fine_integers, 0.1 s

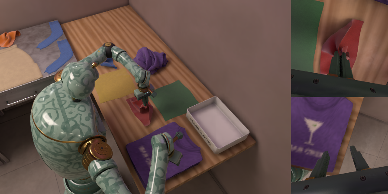R 393 -348 987, 27 1 -96, 49 -86 13, 50. L 469 69 892, 0 -10 -100, -100 -2 0, 3. Base. Camera 106 -721 1984, 27 59 -77, 89 -45 -3
39348,-34843,98683,29370,8108,4070,4969,46871,6877,89242,21987,-21452,1045,289,0,0,0

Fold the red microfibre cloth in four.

39324,-34879,98673,29365,8102,4065,4969,46794,8177,89487,21598,-21075,1804,184,18,-18,0
